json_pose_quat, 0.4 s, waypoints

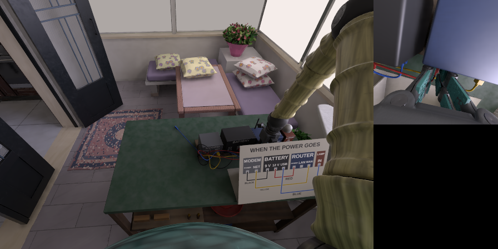R 617 -565 64, 0 0 -100, -5 -100 0, 11. Base. Head -12 45. Camera 130 -18 851, 69 -15 -71, -21 -98 0
{"arm": {"position": [0.617, -0.565, 0.064], "rotation": [0.001, 1.000, -0.027, 0.001], "gripper": 0.011}, "base": [0.000, 0.000, 0.000], "head": [-0.211, 0.786]}

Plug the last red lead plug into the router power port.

{"arm": {"position": [0.617, -0.564, 0.064], "gripper": 0.028}, "base": [0.000, 0.000, -0.001]}
